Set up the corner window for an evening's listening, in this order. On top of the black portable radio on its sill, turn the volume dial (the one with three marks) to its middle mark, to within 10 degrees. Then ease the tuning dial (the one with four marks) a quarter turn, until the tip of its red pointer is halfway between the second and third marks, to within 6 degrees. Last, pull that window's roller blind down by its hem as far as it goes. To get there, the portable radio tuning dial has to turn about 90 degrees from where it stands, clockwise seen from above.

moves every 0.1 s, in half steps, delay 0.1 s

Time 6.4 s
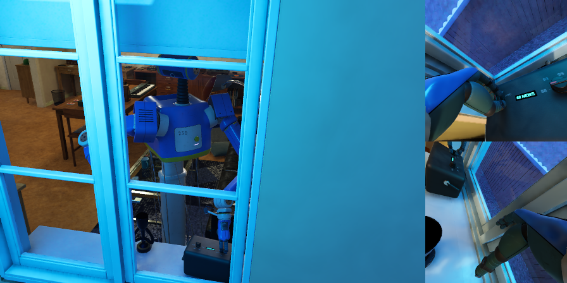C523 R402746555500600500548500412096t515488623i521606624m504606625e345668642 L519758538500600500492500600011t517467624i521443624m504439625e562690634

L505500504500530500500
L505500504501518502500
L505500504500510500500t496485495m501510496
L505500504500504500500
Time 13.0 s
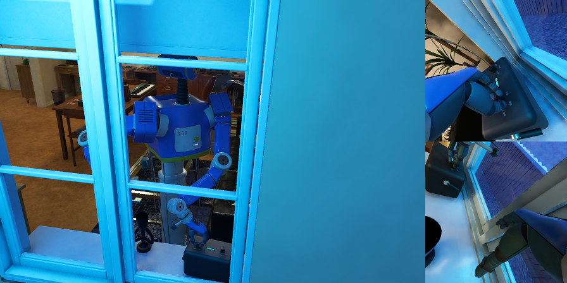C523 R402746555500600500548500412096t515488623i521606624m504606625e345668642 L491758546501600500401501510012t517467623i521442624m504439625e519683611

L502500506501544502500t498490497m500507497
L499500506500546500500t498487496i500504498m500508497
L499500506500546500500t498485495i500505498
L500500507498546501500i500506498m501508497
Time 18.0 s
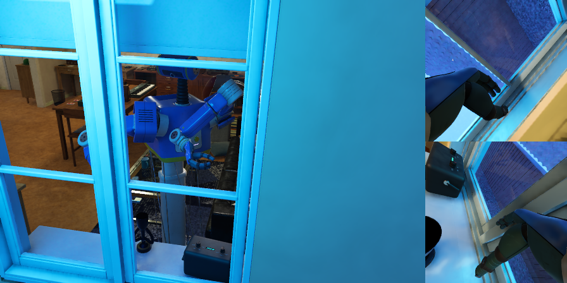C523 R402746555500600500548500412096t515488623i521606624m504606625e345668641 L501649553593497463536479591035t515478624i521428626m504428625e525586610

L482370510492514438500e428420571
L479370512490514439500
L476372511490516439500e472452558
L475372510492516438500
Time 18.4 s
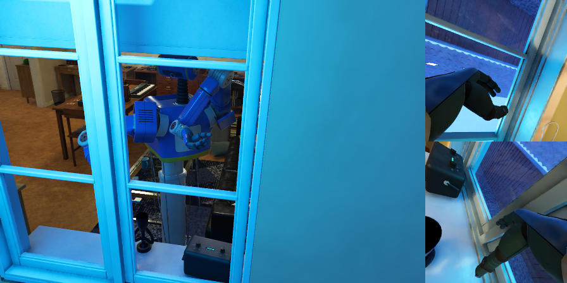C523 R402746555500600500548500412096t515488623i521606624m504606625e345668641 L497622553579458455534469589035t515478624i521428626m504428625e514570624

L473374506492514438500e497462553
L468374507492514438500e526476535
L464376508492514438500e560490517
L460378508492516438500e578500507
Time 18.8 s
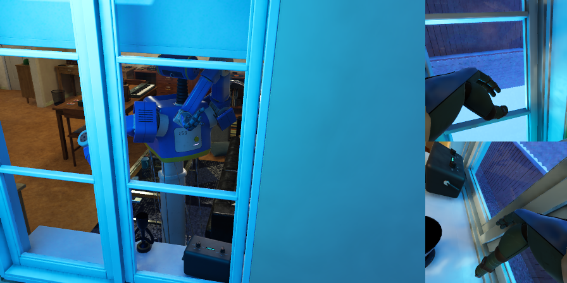C523 R402746555500600500548500412096t515488623i521606624m504606625e345668641 L489596554549428451528460587035t515478624i521428626m504428625e516560637

L456380506492514438500e574504505
L456392506491514444500e558506507
L457406508492512450500e536504507
L464432508494510463500e515502504
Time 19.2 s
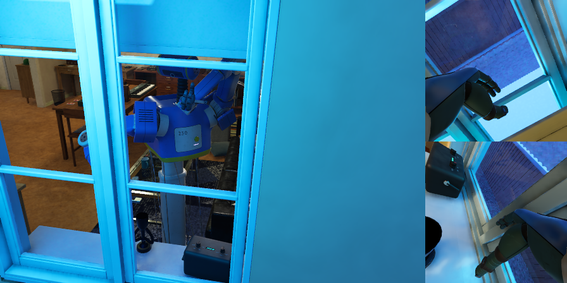C523 R402746555500600500548500412096t515488623i521606624m504606625e345668641 L479572554512413453520455587035t515478624i521428626m504428625e532559643

L473454506496506476500e503504491
L485478503e500512476
L493488497499500496500e499516467
hold
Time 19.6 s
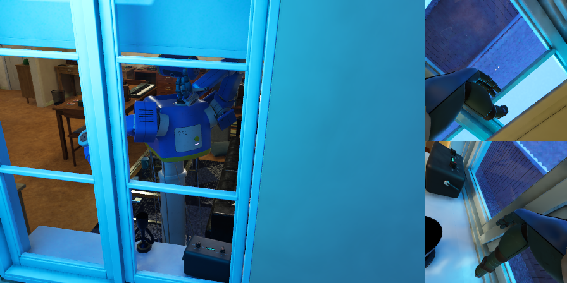C523 R402746556500600500548500412096t515488623i521606624m504606625e345668641 L473562555493411455515454588035t515478624i521428626m504428625e537559646

hold
hold
hold
hold
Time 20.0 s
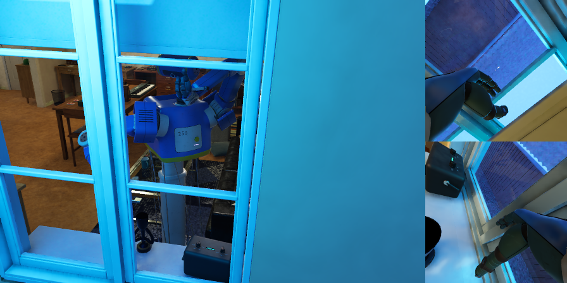C523 R402746555500600500548500412096t515488623i521606624m504606625e345668641 L472561554493411455515454588035t515478624i521428626m504428625e538560645

hold
hold
hold
hold
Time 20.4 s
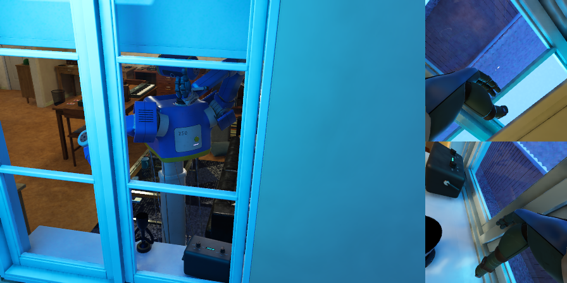C523 R402746555500600500548500412096t515488623i521606624m504606625e345668641 L472561554493411455515454588035t515478624i521428626m504428625e538560645

hold
L503500508
hold
L502500506
L501496504t500499500i500502500m500501500
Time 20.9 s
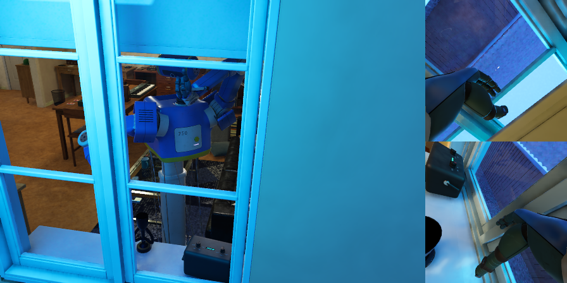C523 R402746555500600500548500412096t515488623i521606624m504606625e345668641 L472561554493411455515454588035t515478624i521428626m504428625e539560645

L501488504t500493499i500506499m500503499
L501470504t500498500i500502500m500501500
L499450503t500492499i500506499m500504499
L499434506t500500501i500501500m500501500
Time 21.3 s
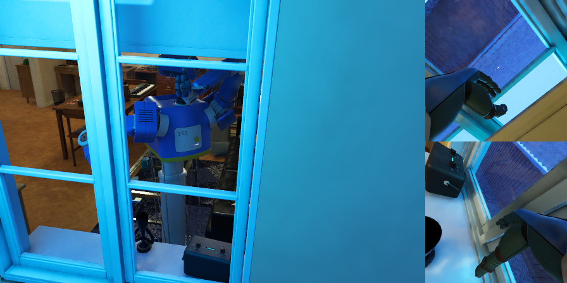C523 R402746555500600500548500412096t515488623i521606624m504606625e345668641 L472559554493411455515454588028t516474624i521432625m504430625e539559646

L499432506t500494499i500504499m500503499
L499434506t499504501i500497501m500499501e494504487
L501440504e497506478
L505454504e494506480
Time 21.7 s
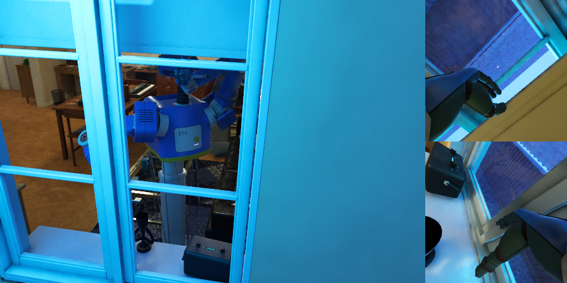C523 R402746555500600500548500412096t515488623i521606624m504606625e345668641 L471546554493411455515454588023t515471624i521435625m504432625e540558650

L505468504
L503484505
L499490506
hold
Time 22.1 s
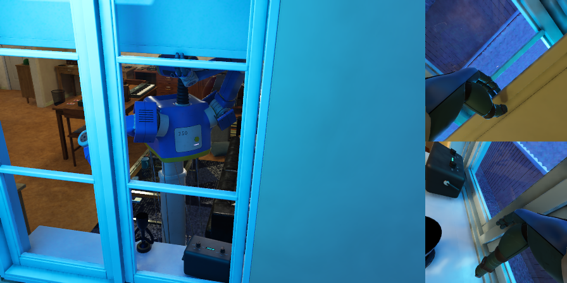C523 R402746555500600500548500412096t515488623i521606624m504606625e345668641 L472539553493411455515454588029t515475625i521432626m504431626e541558650

hold
hold
hold
L503498501497498499500t500494500i500507500m500506500
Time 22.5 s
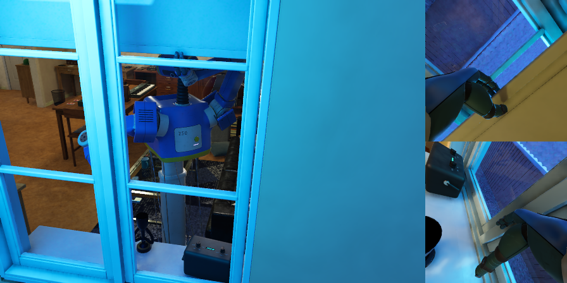C523 R402746555500600500548500412096t515488623i521606624m504606625e345668641 L471539553493411455515454588030t515475625i521432626m504431626e541558650

L502498499497494499500
L500498500t500494500i500507500m500506500
Lt500495500i500507500m500506500
Lt500495500i500507500m500506500
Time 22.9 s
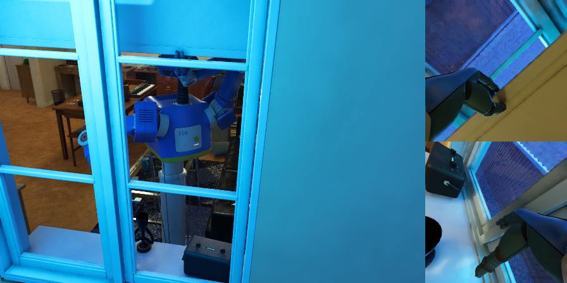C523 R402746555500600500548500412096t515488623i521606624m504606625e345668641 L471538552494411456512455589017t515470625i521439626m504437626e539558649

Lt500500499i500508499m500506499
Lt500501499m500506499
Li500503499m500506500
Lm500505500
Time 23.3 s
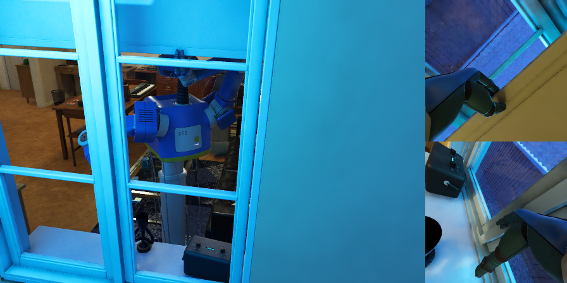C523 R402746555500600500548500412096t515488623i521606624m504606625e345668641 L471539552494411456512455589011t515470624i522445626m504445625e539558649

Lt500494499i499505498m501501499
Lt502482495i499512495m501503497
Lt503472490i498519492m501508495
Lt503470487i498521490m500510494
L505502507t503471488i497522490
L505508507m501510495
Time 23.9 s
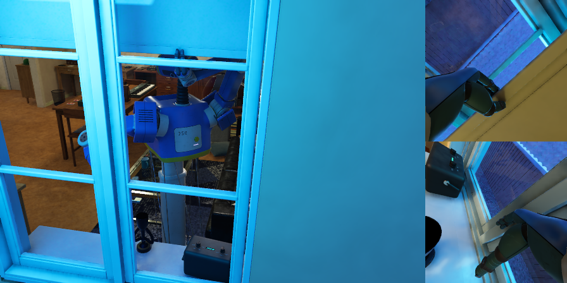C523 R402746555500600500548500412096t515488623i521606624m504606625e345668641 L471538552494410456512456589006t515467624i521446625m504446625e539558649

L502520506
L503540508
L505560507
L503582505e480516453
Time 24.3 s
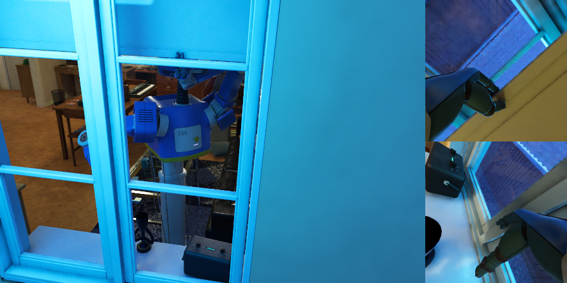C523 R402746555500600500548500412096t515488623i521606624m504606625e345668641 L471543552494410456513456589006t515467624i521446626m505446625e540558648

L503600505e476520444
L503612505e474524438
L503614505e473528432
L503614505e469532429
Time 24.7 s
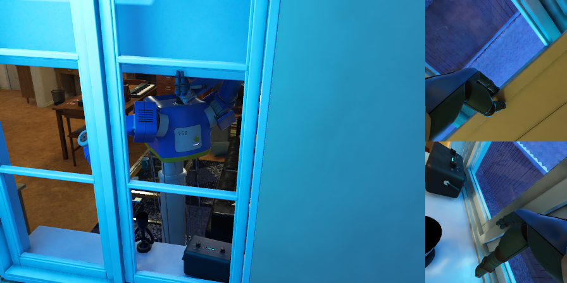C523 R402746555500600500548500412096t515488623i521606624m504606625e345668641 L471561552494410457513456589006t515467624i521447626m505447625e539561642

L503614505e466538426
L503616505e464544426
L503616505e461548425
L503614505e458552424
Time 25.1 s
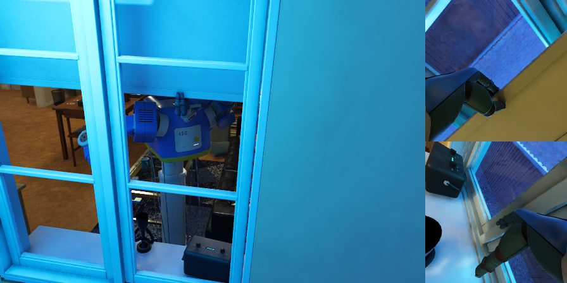C523 R402746555500600500548500412096t515488623i521606624m504606625e345668641 L471582552494410457513456589006t515467624i521447626m505447625e535567631

L503614505e458558424
L503614505e459564426
L503614505e459570429
L503614505e457574433
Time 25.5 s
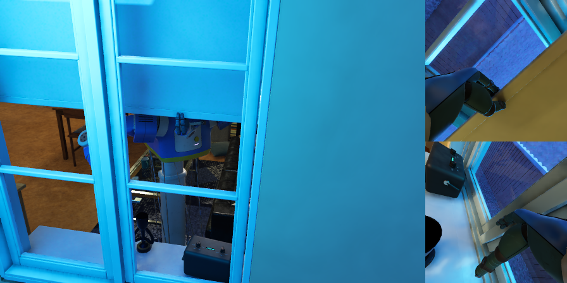C523 R402746555500600500548500412096t515488623i521606624m504606625e345668641 L471602552494410457513456589006t515467624i521447626m505447625e530575619

L502614503e456580436
L502614503e463588438
L502612503e487606439
L502604503e509616443
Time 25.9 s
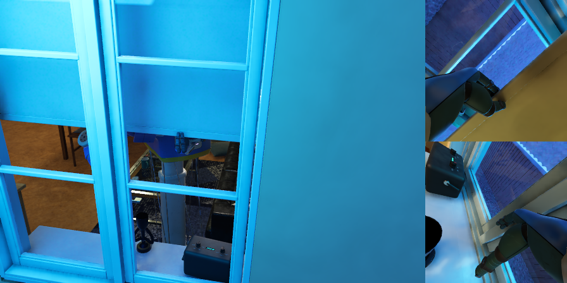C523 R402746555500600500548500412096t515488623i521606624m504606625e345668641 L471623552494410457513456589006t515467624i521447626m505447625e523589608

L502590503e522614454
L502572503e521598466
L502558503e516582477
L502540503e514558485
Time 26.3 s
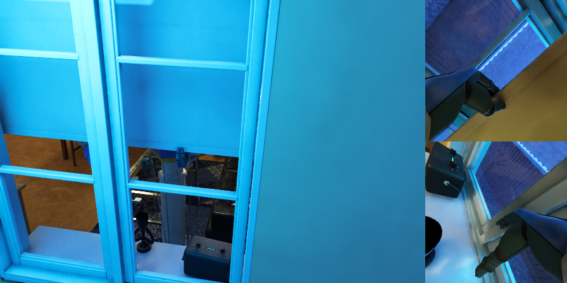C523 R402746555500600500548500412096t515488623i521606624m504606625e345668641 L471639552494410457513456589006t515468624i521447626m505447625e527608600

L502528503e510544490
L502516503
hold
hold
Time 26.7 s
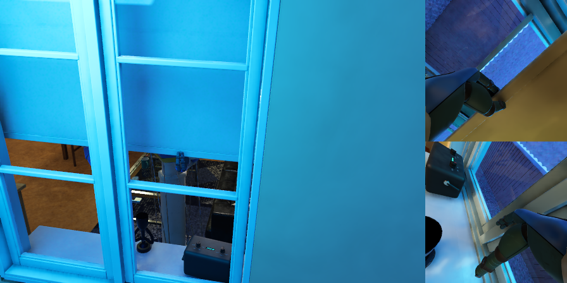C523 R402746555500600500548500412096t515488623i521606624m504606625e345668641 L471643552494410457513456589006t515468624i521447626m505447625e530616598

hold
L502506503
L502510503e502522496
L502516503t504470487i498520490e504532495
L502518503e511534495
R501500502 L502500503500500500500e496506498
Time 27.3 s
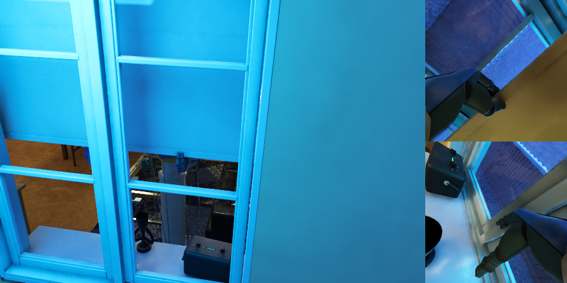C523 R402746555500600500548500412096t515488623i521606624m504606625e345668641 L471643552494410457513457589006t515468624i521447626m505447625e531618598

R501500502 L502498503503500501500e487498499
hold
hold
L502500503502500499500
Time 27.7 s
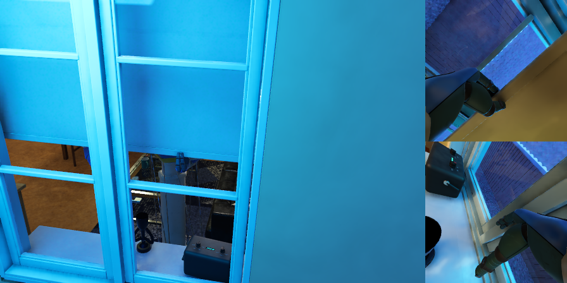C523 R402746555500600500548500412096t515488623i521606624m504606625e345668641 L471643552494410457513456589006t515467624i520447625m505447625e531618598

hold
Lt504474490i499518492m500509495
L502502503t502487496i500509497m500504498
Lt500501500i500499500m500499500e508518497
L502504503t500502500i499498500m500497500
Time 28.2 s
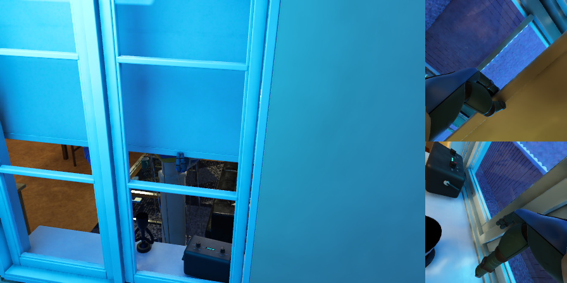C523 R402746555500600500548500412096t515488623i521606624m504606625e345668641 L471643552494410457513456589007t515468624i521446626m505446625e531618598

L502504503503500501500t500504500i500496500m500496500e508528497
L501508504t500511500i500485501m500485500e508528497
R502500503 L502512506502500499500t500523499i500476499m500478500e508534497
L503522508t500517500i500479499m499482500e505544497
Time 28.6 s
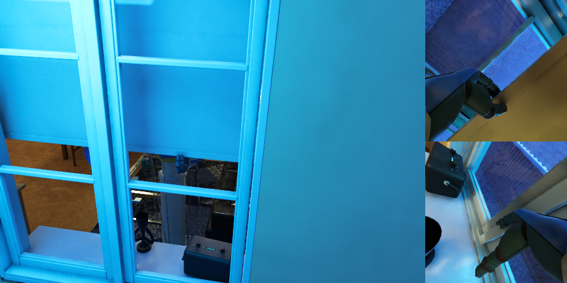C523 R402746555500600500548500412096t515488623i521606624m504606625e345668641 L471645552494411455513455588026t515477624i521436626m505436625e534622598

L502532511t500507500i500488499m499488500e508560497
L503544522t500499500e515576497
L506550537t500497500e519588504
L509546552e526588509
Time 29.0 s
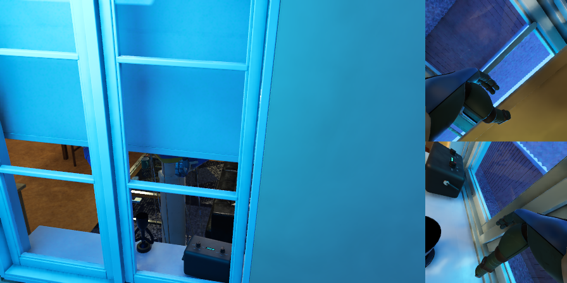C523 R402746555500600500548500412096t515488623i521606624m504606625e345668641 L471651554494411455512455588054t515488624i521420625m504420625e538631598

L511534565e529582514
L512518574e530576519
L511506577e530572523
L511500570e526564524
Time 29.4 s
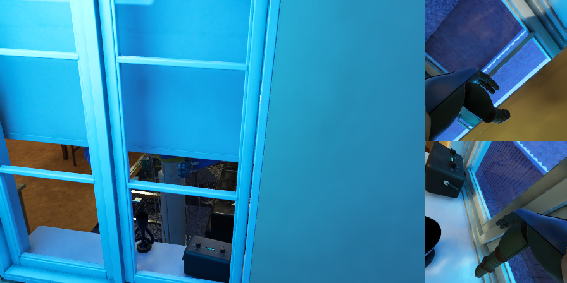C523 R402746555500600500548500412096t515488623i521606624m504606625e345668641 L473657566494411455512454588053t515487624i521420625m504420625e545647600

L509498559e520556523
L508500543e512544518
L505498528e506530513
L501500516e502516506
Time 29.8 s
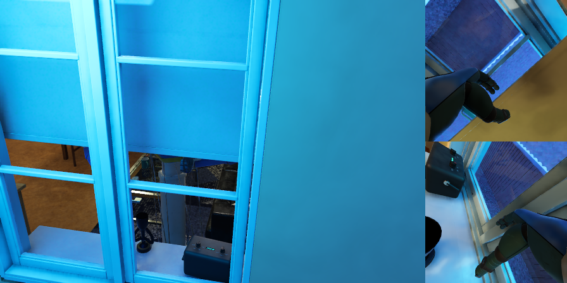C523 R402746555500600500548500412096t515488623i521606624m504606625e345668641 L475657576494411455512455588053t515487624i521420625m504420625e551658605

hold
hold
L501500504
hold
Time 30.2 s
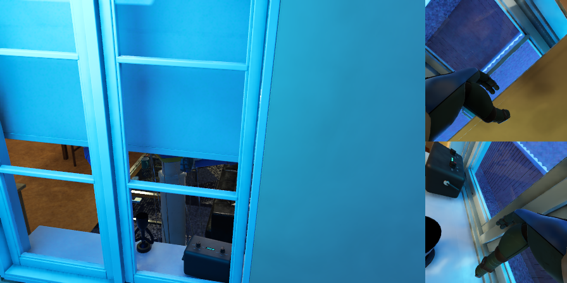C523 R402746555500600500548500412096t515488623i521606624m504606625e345668641 L475657577494411455512455588053t515487624i521420625m504420625e552660606

hold
hold
hold
hold
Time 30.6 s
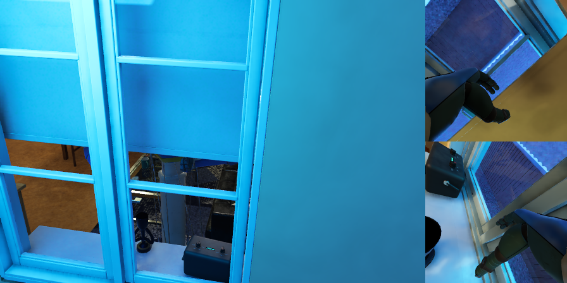C523 R402746555500600500548500412096t515488623i521606624m504606625e345668641 L475657577494411455512455588053t515487624i521420625m504420625e551660606

hold
hold
hold
hold
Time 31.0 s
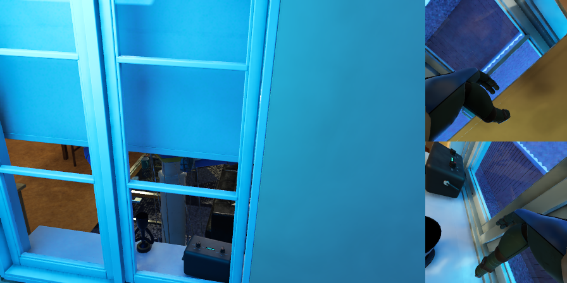C523 R402746555500600500548500412096t515488623i521606624m504606625e345668641 L475657577494411455512455588053t515487624i521420625m504420625e551660606

done
